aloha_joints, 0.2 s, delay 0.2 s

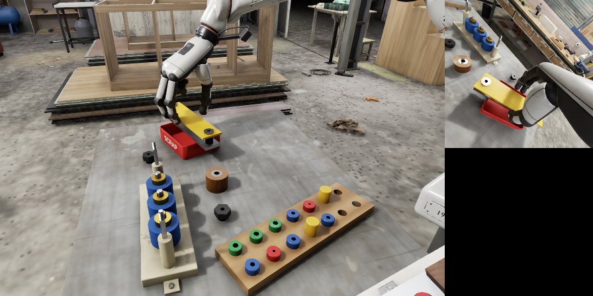R joints 66 45 61 17 73 -100, 476 -606 950, -1 0 -100, 100 -1 -1, 65, tips 22 23 176, 34 109 178, 9 109 178, -14 57 94, -30 56 85. Torso joints 477. Base. Camera 815 68 1284, -48 -71 -52, -83 56 -1
[1.144, 0.792, 1.058, 0.302, 1.276, -1.746, 0.48, 0.022, 0.023, 0.176, 0.034, 0.109, 0.178, 0.009, 0.109, 0.178, -0.014, 0.057, 0.094, -0.030, 0.056, 0.085, 0.477, 0.000, 0.000, 0.000]

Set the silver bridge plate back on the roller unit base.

[1.147, 0.817, 1.109, 0.360, 1.200, -1.775, 0.48, 0.022, 0.023, 0.176, 0.034, 0.109, 0.178, 0.009, 0.109, 0.178, -0.014, 0.057, 0.094, -0.030, 0.056, 0.085, 0.477, 0.000, 0.000, 0.000]
